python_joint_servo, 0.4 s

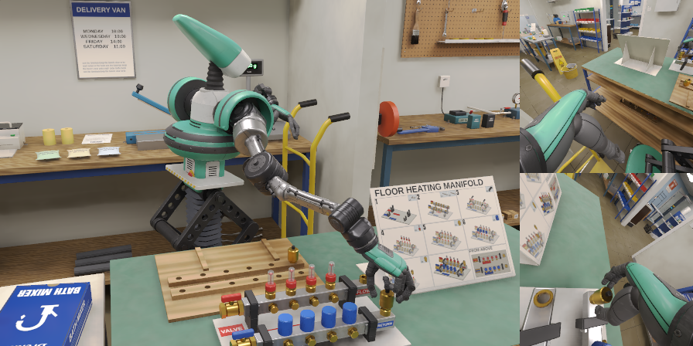R joints -44 57 90 37 74 -66 -47, 12 -876 111, 0 -1 -100, 71 -71 0, 42, tips 15 18 124, 24 75 125, 7 75 125, -10 40 66, -21 39 59. L joints 45 45 -33 129 89 -76 27, 336 22 263, -39 -38 -84, -66 75 -3, 96, tips 15 12 123, 21 -106 124, 4 -106 125, -13 -107 122, -28 -104 102. Torso joints 296. Base. Camera -765 -1533 724, 51 80 -31, 84 -54 1
right.servo_j([-0.765, 1.000, 1.578, 0.646, 1.290, -1.150, -0.822])
right.gripper.move(0.042)
right.move_thumb(0.015, 0.018, 0.124)
right.move_index(0.024, 0.075, 0.125)
right.move_middle(0.007, 0.075, 0.125)
right.move_ring(-0.010, 0.040, 0.066)
right.move_little(-0.021, 0.039, 0.059)
left.servo_j([0.786, 0.782, -0.574, 2.246, 1.551, -1.328, 0.465])
left.gripper.move(0.096)
left.move_thumb(0.015, 0.012, 0.123)
left.move_index(0.021, -0.106, 0.124)
left.move_middle(0.004, -0.106, 0.125)
left.move_ring(-0.013, -0.107, 0.122)
left.move_little(-0.028, -0.104, 0.102)
torso.move(0.296)
base.move(0.000, 0.000, 0.000)

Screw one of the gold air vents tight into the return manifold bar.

right.servo_j([-0.763, 0.984, 1.568, 0.678, 1.278, -1.139, -0.779])
right.gripper.move(0.031)
right.move_thumb(0.015, 0.024, 0.124)
right.move_index(0.024, 0.069, 0.125)
right.move_middle(0.007, 0.068, 0.125)
